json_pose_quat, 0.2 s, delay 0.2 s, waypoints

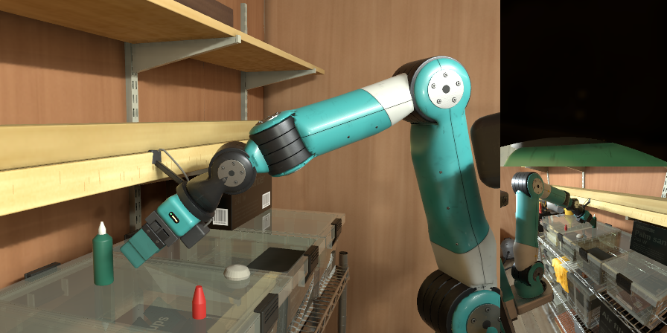R 692 93 215, 73 15 -66, 19 -98 -1, 68. Camera 295 678 413, 35 -93 -11, -93 -36 0
{"arm": {"position": [0.692, 0.093, 0.215], "rotation": [0.042, -0.908, -0.087, -0.408], "gripper": 0.068}}

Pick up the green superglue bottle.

{"arm": {"position": [0.725, 0.105, 0.215], "rotation": [0.042, -0.909, -0.089, -0.406], "gripper": 0.060}}
